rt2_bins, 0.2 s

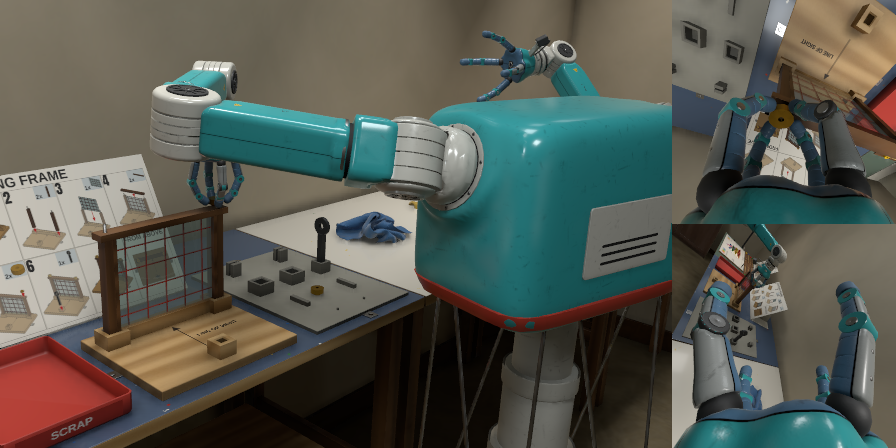R 496 -288 451, 10 99 -7, 99 -10 7, 126, tips 0 -73 123, 72 0 123, 0 72 123, -72 0 123. L 484 370 230, 2 -1 -100, -99 12 -2, 26, tips 0 16 124, 21 0 123, 0 -23 125, -19 0 123. Base. Camera -737 916 599, 79 -53 -30, -55 -84 4

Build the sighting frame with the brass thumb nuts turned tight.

0 128 128 128 128 128 128 0 128 128 128 128 128 128 128 128 128 128 128 128 129 128 128 128 130 213 185 128 132 128 131 128 128 128 127 127 125 128 128 128 128 128
